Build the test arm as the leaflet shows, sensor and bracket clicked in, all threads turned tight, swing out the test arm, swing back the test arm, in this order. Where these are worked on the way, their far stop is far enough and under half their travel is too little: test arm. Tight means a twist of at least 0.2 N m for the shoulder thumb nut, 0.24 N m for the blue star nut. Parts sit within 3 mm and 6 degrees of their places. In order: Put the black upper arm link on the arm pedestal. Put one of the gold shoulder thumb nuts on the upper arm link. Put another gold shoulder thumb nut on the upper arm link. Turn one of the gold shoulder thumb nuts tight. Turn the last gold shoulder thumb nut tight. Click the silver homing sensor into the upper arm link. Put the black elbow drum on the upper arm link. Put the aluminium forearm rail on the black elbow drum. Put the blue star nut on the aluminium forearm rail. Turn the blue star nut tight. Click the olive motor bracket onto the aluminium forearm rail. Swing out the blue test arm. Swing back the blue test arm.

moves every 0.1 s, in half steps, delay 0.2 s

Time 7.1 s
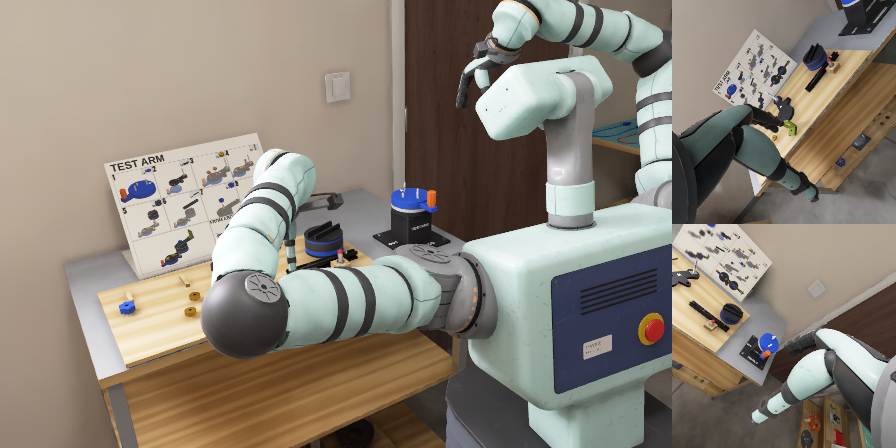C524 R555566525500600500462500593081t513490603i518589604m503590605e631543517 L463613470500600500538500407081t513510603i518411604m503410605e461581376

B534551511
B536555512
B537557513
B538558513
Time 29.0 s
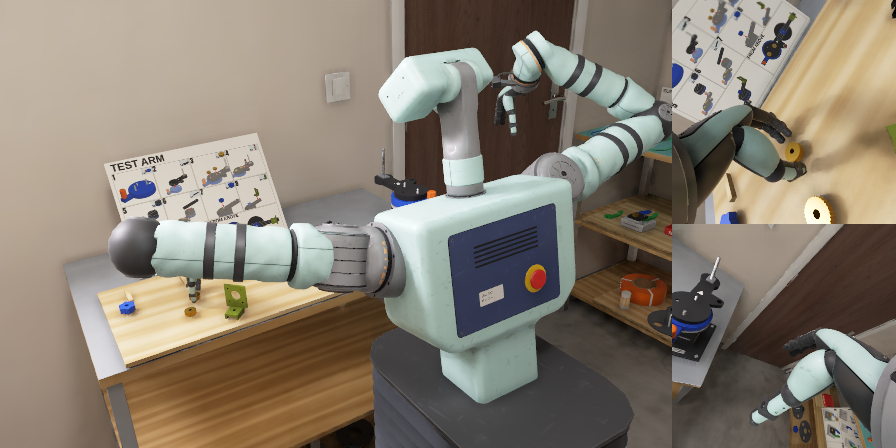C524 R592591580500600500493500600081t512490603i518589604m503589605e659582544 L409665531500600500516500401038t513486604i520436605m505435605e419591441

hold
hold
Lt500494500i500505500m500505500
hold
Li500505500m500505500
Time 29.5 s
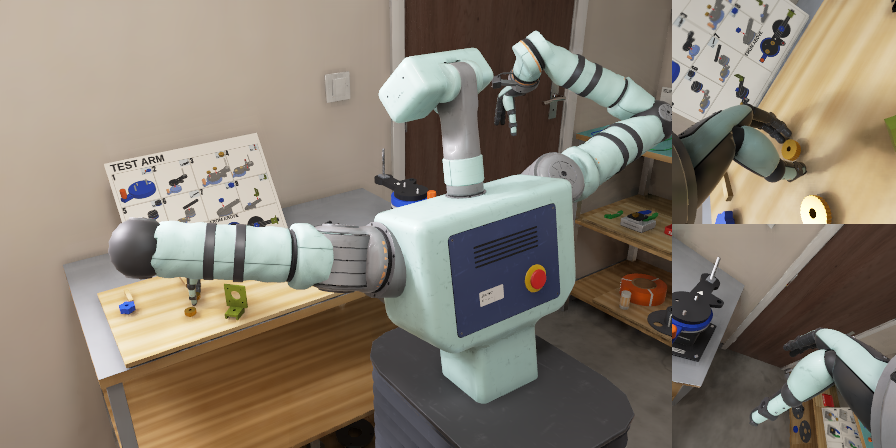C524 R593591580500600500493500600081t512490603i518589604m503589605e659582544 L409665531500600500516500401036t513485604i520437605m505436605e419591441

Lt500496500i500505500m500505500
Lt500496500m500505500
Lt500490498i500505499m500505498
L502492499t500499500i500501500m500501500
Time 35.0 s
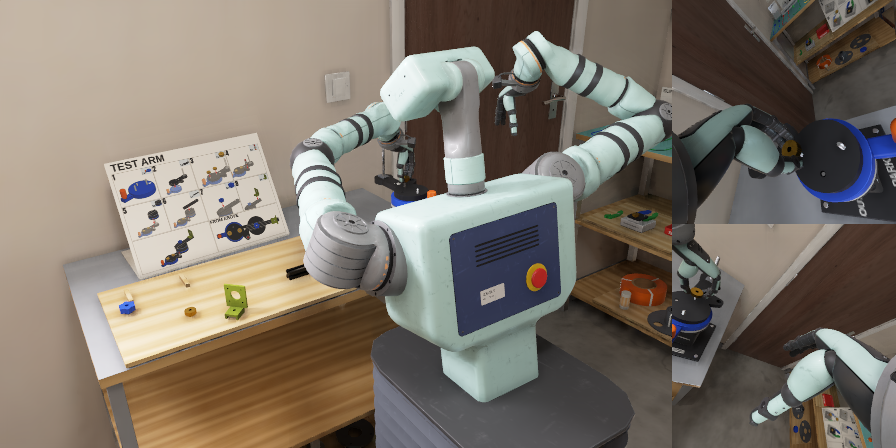C524 R593591581500600500493500600081t512490603i518589604m503589605e659582544 L536628606501600498449499414021t513478605i520445606m506445605e481590527

L498508496
L498506496e503500501
L500502496
hold
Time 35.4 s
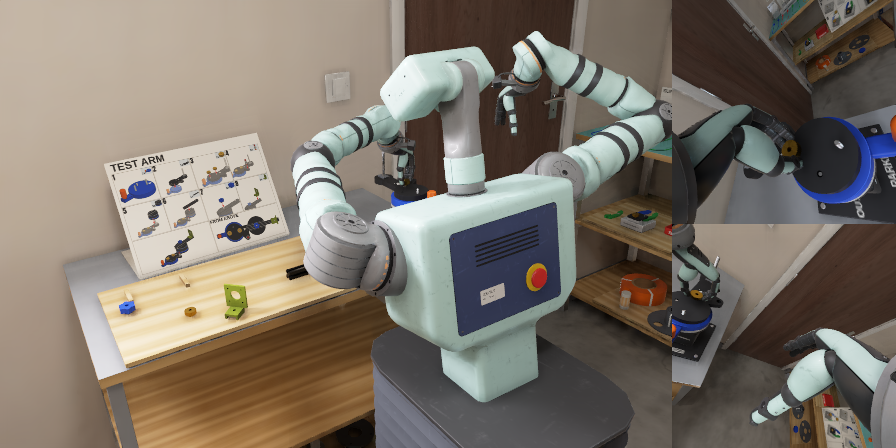C524 R593591581500600500493500600081t512490603i518589604m503589605e659582544 L536631606502600498449499414021t513478605i520445606m506445605e481590527

Lt499499499
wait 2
Lt500497499
Lt500499500
Lt500500501i500499500
Lt500501500m500499500
Lt500502500i500498500m500498500
L498498496t500503500i500497500m500497500
Lt500504500i500497500m500497500
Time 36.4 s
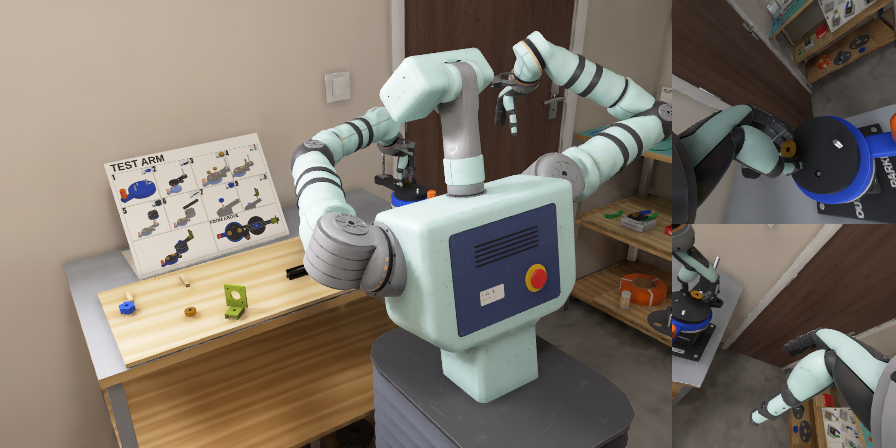C524 R593591581500600500493500600081t512490603i518589604m503589605e659582544 L537631606502600498449499414024t512480605i520444606m506443605e481590527

Lt500507500i500492500m500493500
Lt500505500
hold
hold
hold
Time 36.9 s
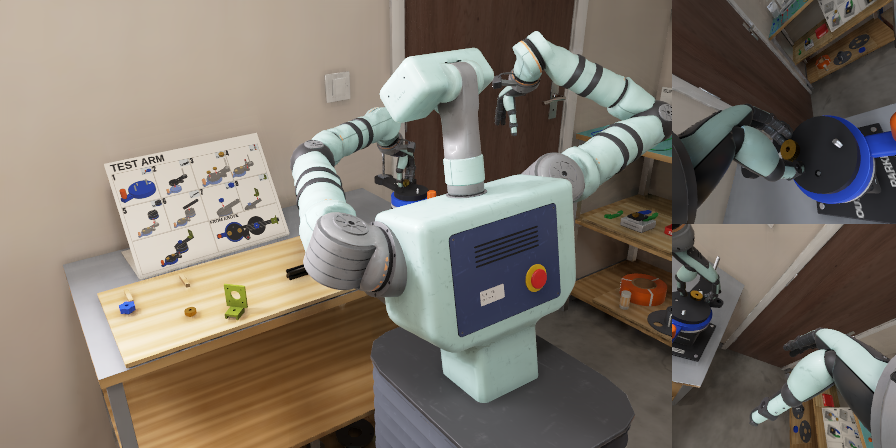C524 R593591581500600500493500600081t512490603i518589604m503589605e659582544 L536631606502600498449499414037t512486605i520436606m506437605e481590527

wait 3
L500494496
L500490496
L498480496
L498466495
L488458488500496500500
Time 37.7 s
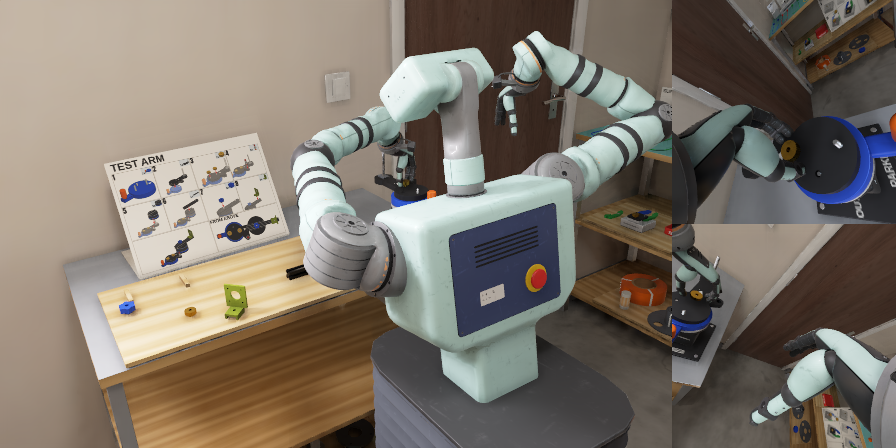C524 R593591581500600500493500600081t512490603i518589604m503589605e659582544 L536630606502600498449499414038t512486605i520435606m506436605e481589527

L474456477500488500500
L451466461500480500500
L426486444500472500500
L409504431500466500500
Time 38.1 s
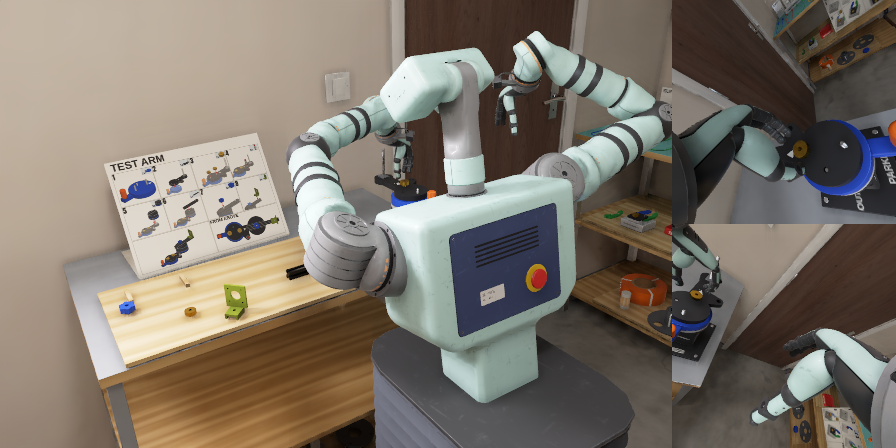C524 R593591581500600500493500600081t512490603i518589604m503589605e659582544 L533622603502600498455499411038t512486605i520435606m506436605e473582523

L402514424498462501500e412458437
L398520421498460501500
L398520421498458501500
L398520421496458502500
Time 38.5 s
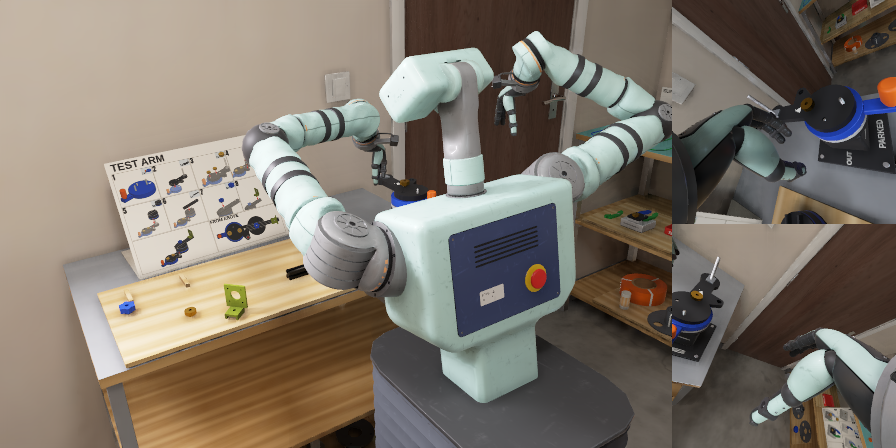C524 R593591580500600500493500600081t512490603i518589604m503589605e659582544 L510625587502600500483501401038t512486605i520435606m506436605e453573510

L396520422496458502500
L396522422498458501500
R498496496 L396522422498460501500
L398520421496460502500
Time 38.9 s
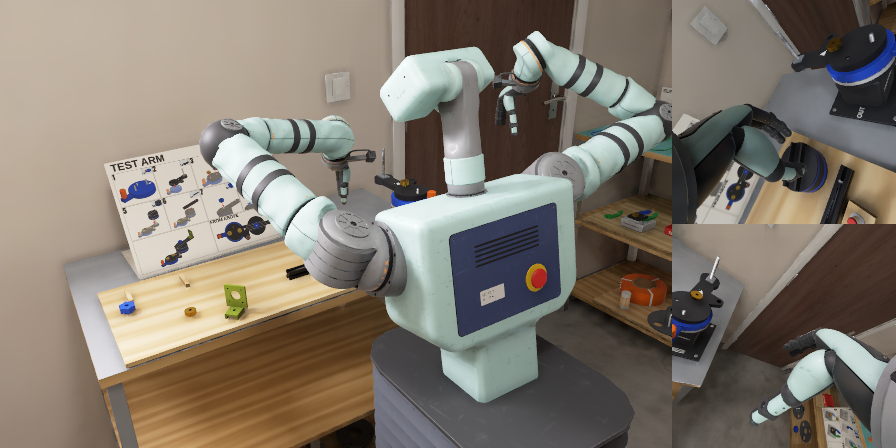C524 R593591581500600500493500600081t512490603i518589604m503589605e659582544 L490629572502600501511500401038t512486605i520435606m506436605e439570494

L398520421496458502500
L396520422497458503500
L396520422497458503500
L396522422498458501500e476510419
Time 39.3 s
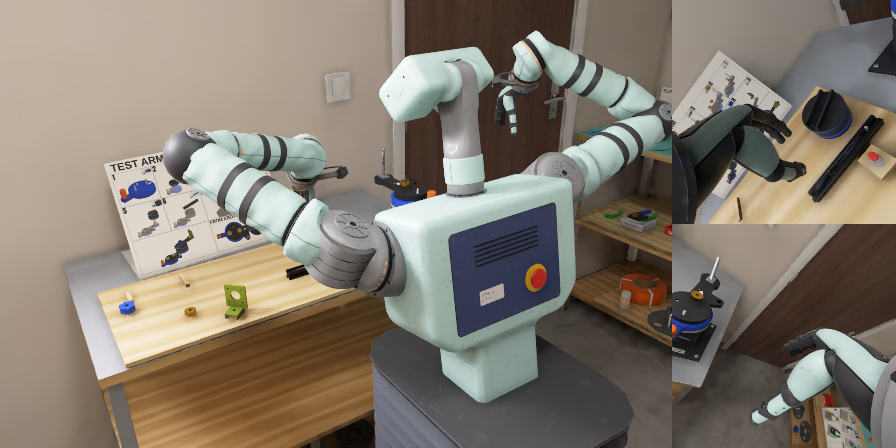C524 R593591580500600500493500600081t512490603i518589604m503589605e659582544 L465634554502600501544500410038t512486605i520435606m506436605e429570476

L398522421498458501500
L398520421496458502500
L397520424496458502500
L397520424499458503500
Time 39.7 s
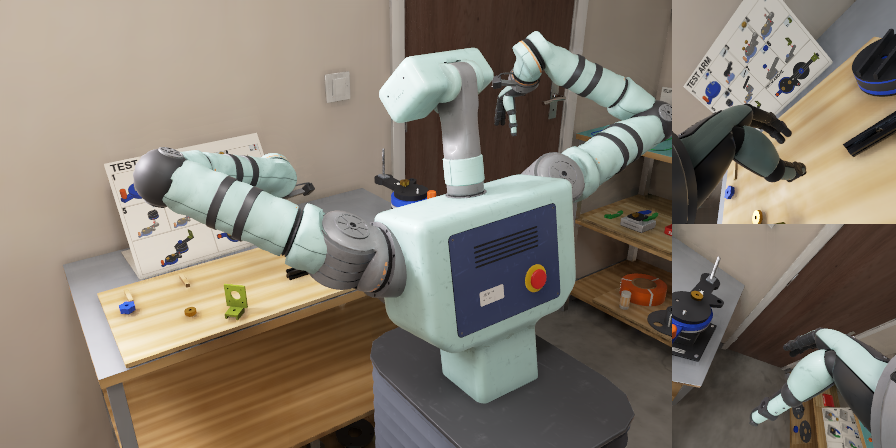C524 R593591580500600500493500600081t512490603i518589604m503589605e659582544 L442639537502600501570499429038t512486605i520435606m506436605e424574456

L398522421499458503500
L402526426496462502500
L415532435496466502500
L436538452499474503500
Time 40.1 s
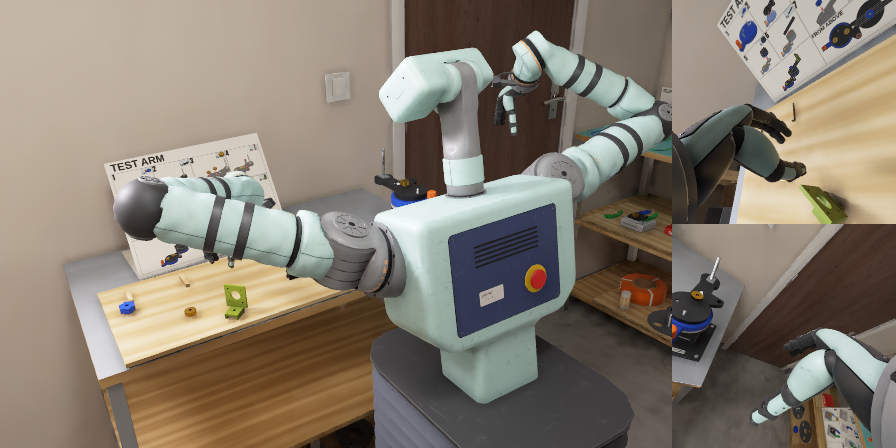C524 R593591580500600500493500600081t512490603i518589604m503589605e659582544 L420645522501600500588499453038t512486605i520435606m506436605e423579440

L460544470499484503500
L481542482498492501500
L494530492
L499514498e498496510
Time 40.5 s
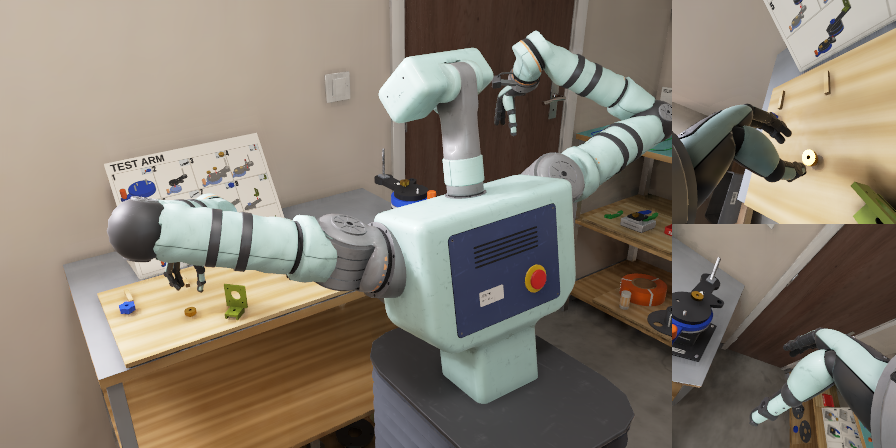C524 R592591580500600500493500600081t512490603i518589604m503589605e659582544 L410653515500600500594500465038t512486605i520435606m506436605e423582437

L501504497
hold
hold
hold
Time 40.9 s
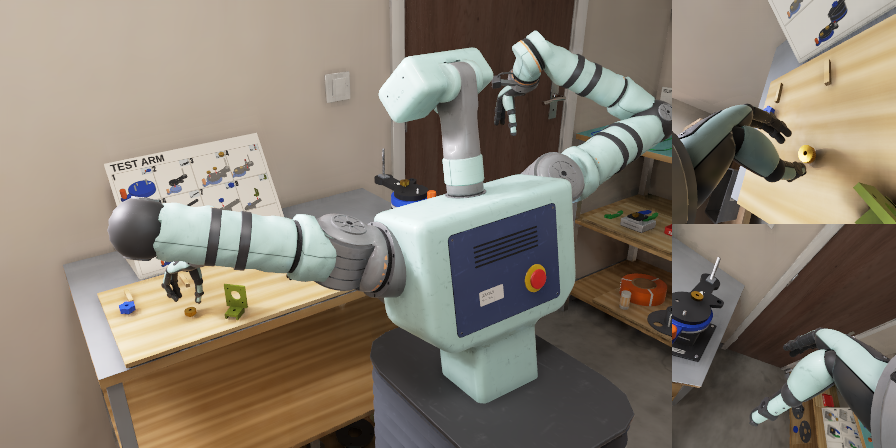C524 R593591580500600500493500600081t512490603i518589604m503589605e659582544 L410657514500600500594500465038t512486605i520435606m506436605e422582438

hold
L502496499
L503496501
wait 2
L502498499
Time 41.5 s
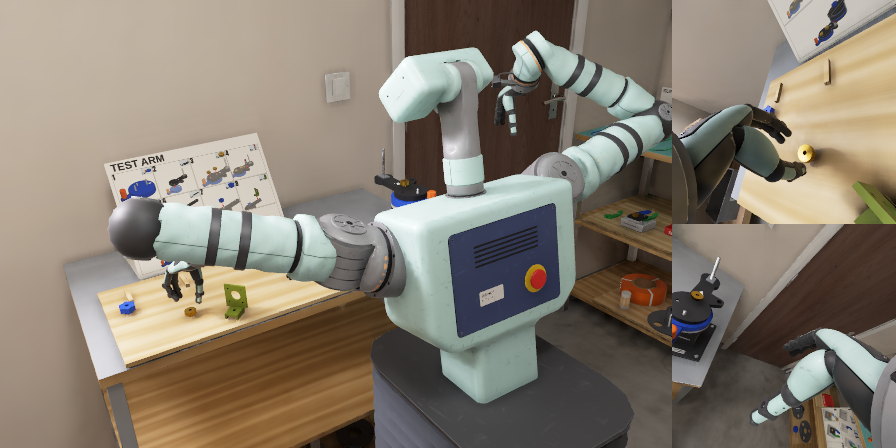C524 R593591580500600500493500600081t512490603i518589604m503589605e659582544 L410657515500600500594500465038t512486605i520435606m506436605e422582438

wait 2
L500504500
L500514500501498502500
L500528500
L500536500
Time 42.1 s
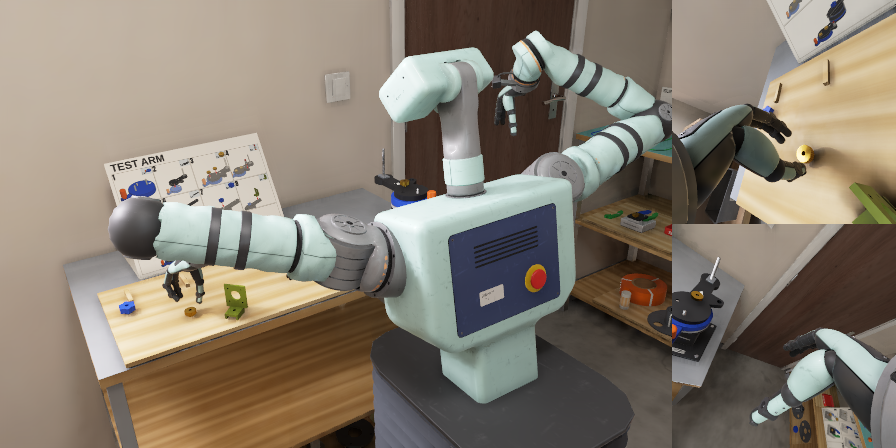C524 R593591580500600500493500600081t512490603i518589604m503589605e659582544 L410658515500600500594500465038t512486605i520435606m506436605e422582439

L500530500502500499500
L499516498
L501506497
hold
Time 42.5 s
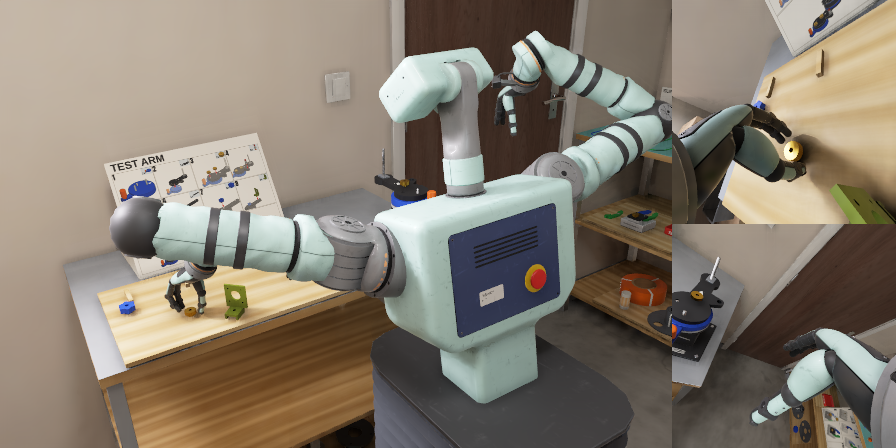C524 R592591580500600500493500600081t512490603i518589604m503589605e659582544 L410665515500600500594500466038t512486605i520435606m506436605e421584442

hold
hold
Lt501495500i500504500m500502501
L499496498498502501500t501493500i500506500m500504501
Li500506500m500505500
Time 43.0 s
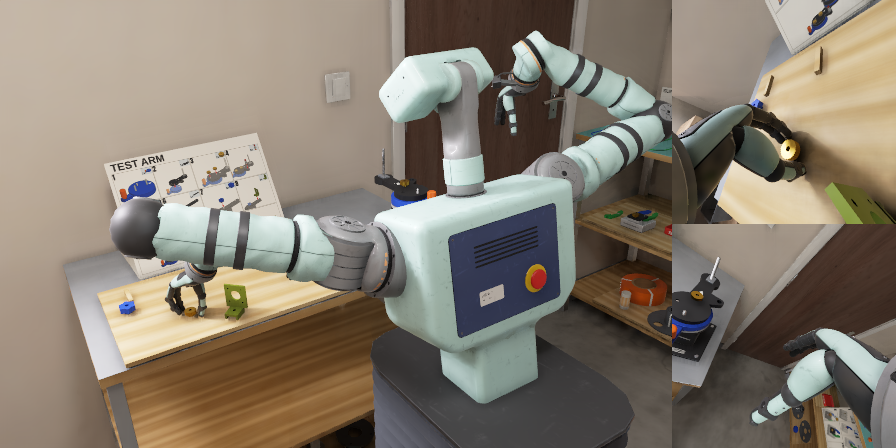C524 R593591580500600500493500600081t512490603i518589604m503589605e659582544 L410665515500600500594500466037t512485605i520436606m506436605e421584442

Lt500495500i500506500m500506500
Lt500493499i500505499m500504499
L502496499t502477493i499512497m499511496
L502492499t504465483i498519493m499517492
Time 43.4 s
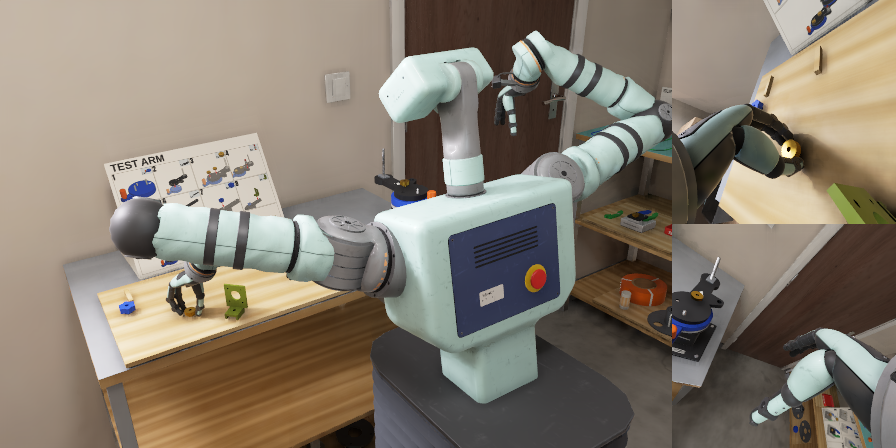C524 R593591580500600500493500600081t512490603i518589604m503589605e659582544 L410665515500600500594500465024t513479605i520443606m506442605e421584443

L502484499t503473489i498516495m499514495
L501468497t501483494i498511497m500510497
L504450498t500491497i499505498m500506498
L511436504500502500500t500495499i500502499m500503499
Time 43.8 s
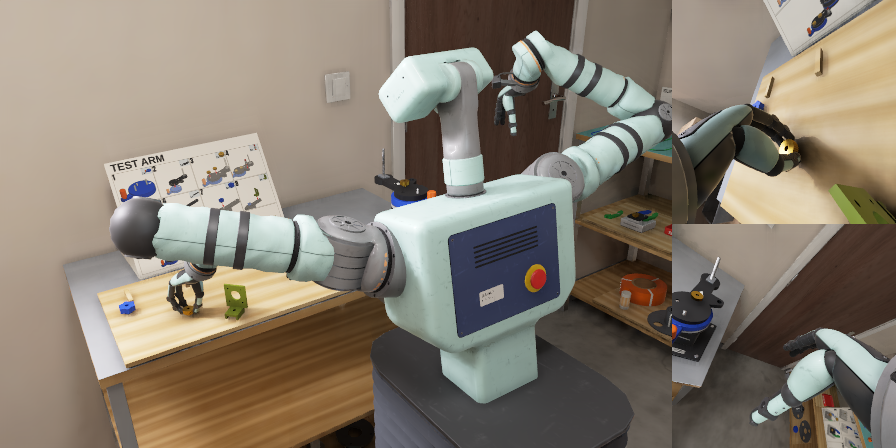C524 R592591580500600500493500600081t512490603i518589604m503589605e659582544 L410663515500600500594500465016t513474604i520446605m505444605e421583441

L523432512500506500500t500497499i500501499m500502499
L545440526500514500500t500497499i500501500m500501499
L567452540500520500500t500498499i500501500
L588466552500526500500t500496499m500503499e499474555
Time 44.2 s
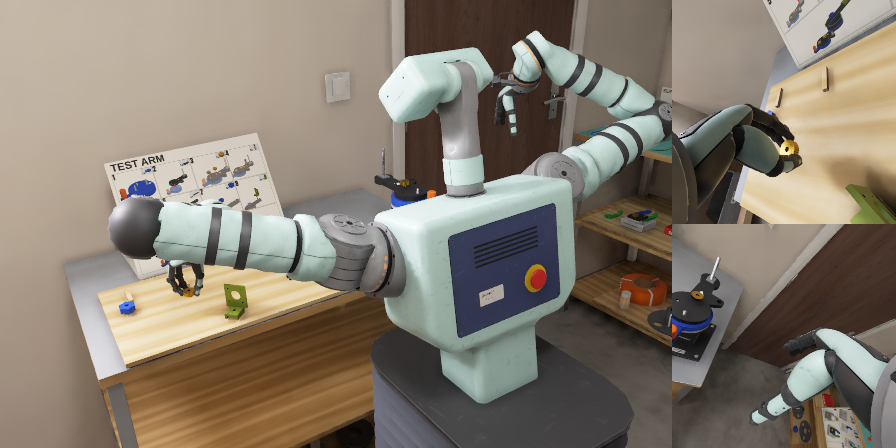C524 R593591580500600500493500600081t512490603i518589604m503589605e659582544 L415649518500600500592500460019t513476604i520445605m505444605e423581439

L600474560500530500500t500492498i499504499m500505499e502468572
L604478560500532500500t500491498
L606480559499532498500t500489497i499505499m500506498
L604478560499532498500
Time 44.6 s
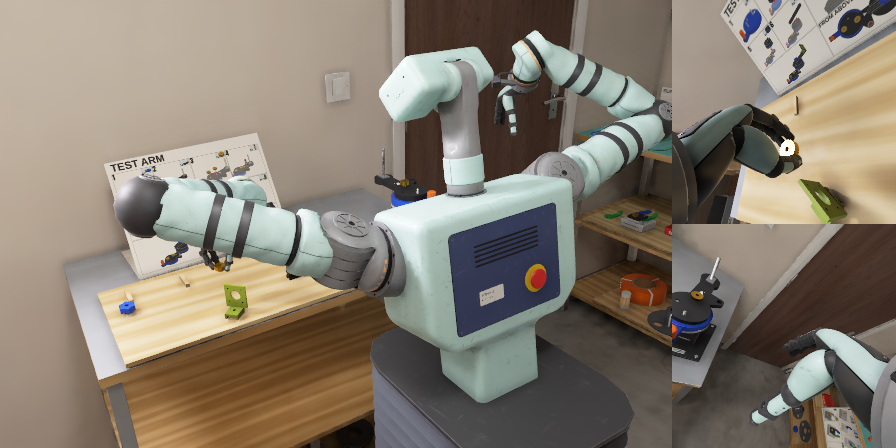C524 R592591580500600500493500600081t512490603i518589604m503589605e659582544 L433644529499600500583501444018t513476604i520446605m505444605e423575453

L604478560501532497500
L604478560502532499500t501492498m500505498
L604478560502532499500t501493498i500503499m500504499
L605478562501532497500t500494499e543480586
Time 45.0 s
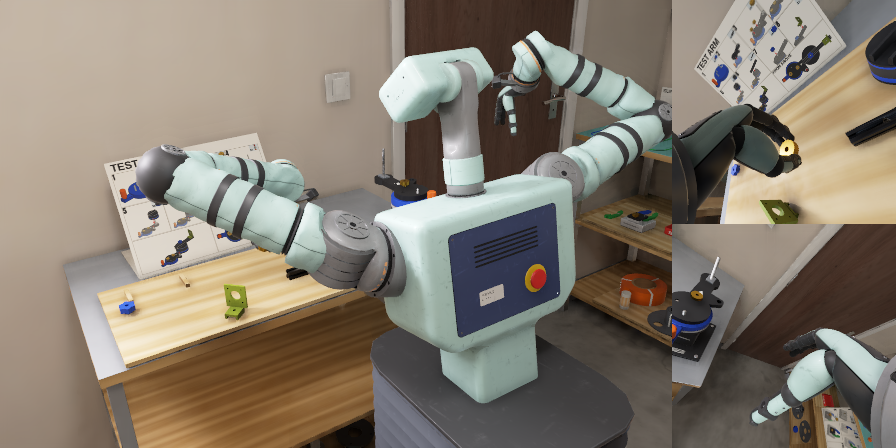C524 R593591580500600500493500600081t512490603i518589604m503589605e659582544 L456639542499600499567500426018t513475604i520446605m505444605e428570473

L605478562501532497500t500495499m500503499
L605478562502532499500i499502500
L604478560502532499500t500496499
L603476561501532497500i500501500
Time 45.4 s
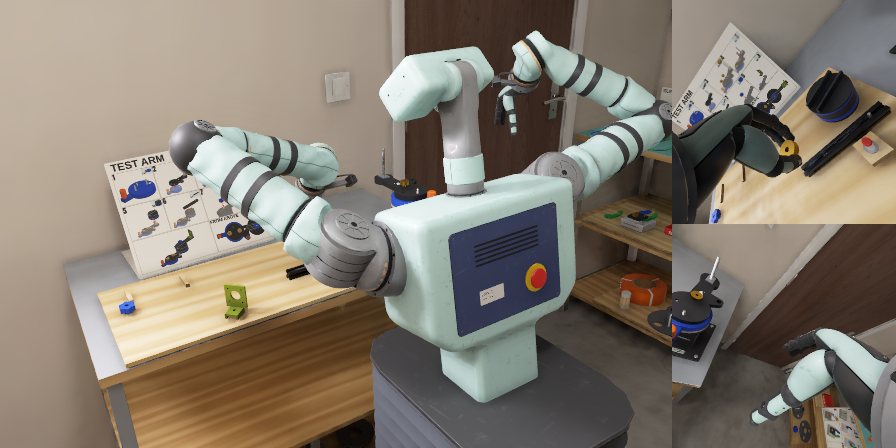C524 R593591580500600500493500600081t512490603i518589604m503589605e659582544 L480635556499600499547500412018t513476604i520446605m505444605e439566491

L603476561501532497500t500497500m500502500
L603478561503532497500t500498500i500501500
L604478560503532497500m500501500
L603478561504532498500t500499500i499500500
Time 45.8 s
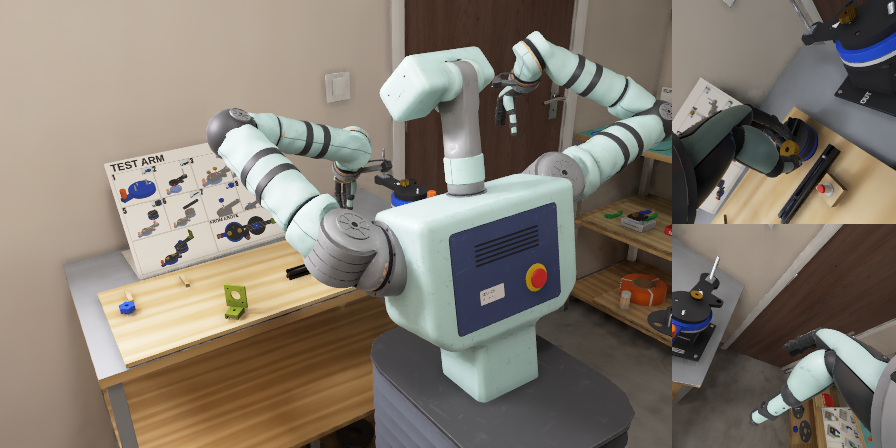C524 R593591581500600500493500600081t512490603i518589604m503589605e659582544 L503631570499600498525499403019t513477605i520446605m505444605e452567506

L603478561504532498500
L600478560501532497500
L595482558502530499500
L580490549504524498500i501500500
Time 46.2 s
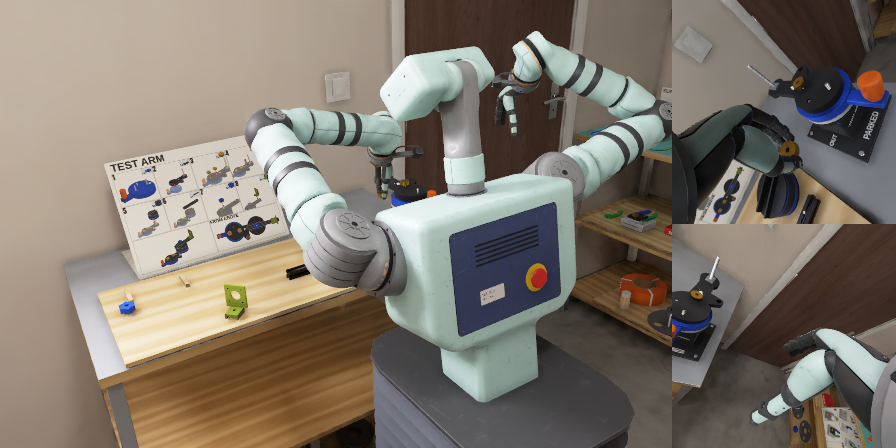C524 R593591581500600500493500600081t512490603i518589604m503589605e659582544 L526627583499600499501499400020t513477605i519445606m505444606e468572518

L560498536503518497500
L536502521503512497500
L516502510504506498500
L503500503
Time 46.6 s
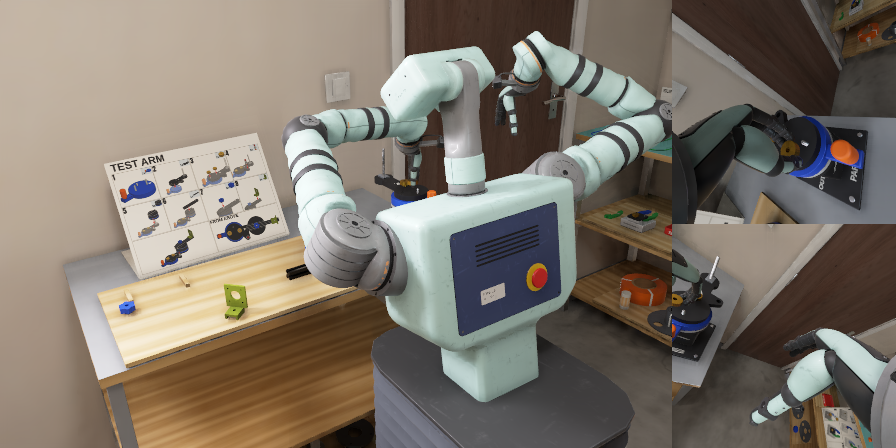C524 R593591581500600500493500600081t512490603i518589604m503589605e659582544 L543626593499600498484498401020t513477605i520445606m505444606e480578523

hold
Lt500499500
hold
hold
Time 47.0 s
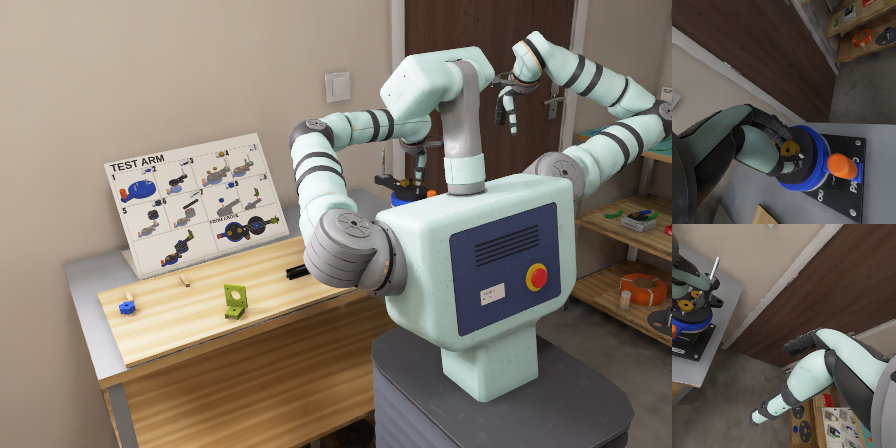C524 R593591580500600500493500600081t512490603i518589604m503589605e659582544 L544626594500600499482499402020t513477605i520445606m505444606e481578524

hold
hold
L496496495
hold
hold
